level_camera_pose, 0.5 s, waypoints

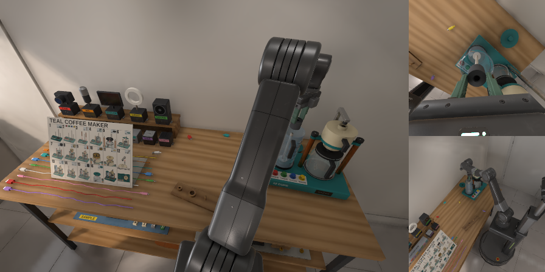R 391 470 672, 0 100 0, 86 0 51, 40. Base. Camera 780, 0 64 77, 100 0 0
R598618418500600500586500551040 B500500500

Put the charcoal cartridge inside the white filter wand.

R597634418500600499586501551030
